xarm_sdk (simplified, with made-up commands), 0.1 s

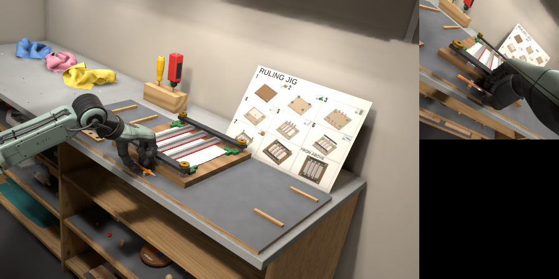R 542 -118 797, 21 -4 -98, 98 -5 21, 19, tips 20 37 149, 31 75 150, 8 74 149, -13 48 80. Base. Camera -206 -937 1406, 72 55 -42, 65 -75 12
arm.set_servo_cartesian([541.8, -118.1, 796.6, 167.8, 1.6, 86.6])
arm.set_gripper_position(139)
arm.move_thumb(19.8, 36.9, 149.0)
arm.move_index(30.5, 75.4, 150.1)
arm.move_middle(8.4, 74.4, 149.3)
arm.move_ring(-13.3, 48.4, 79.6)
base.move(0.0, 0.0, 0.0)

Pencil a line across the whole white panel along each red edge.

arm.set_servo_cartesian([543.1, -117.9, 808.5, 167.9, 1.6, 86.8])
arm.set_gripper_position(163)
arm.move_thumb(19.6, 37.1, 149.0)
arm.move_index(30.1, 75.7, 150.1)
arm.move_middle(9.2, 81.1, 151.3)
arm.move_ring(-13.3, 48.5, 78.9)
base.move(0.1, 0.0, 0.0)
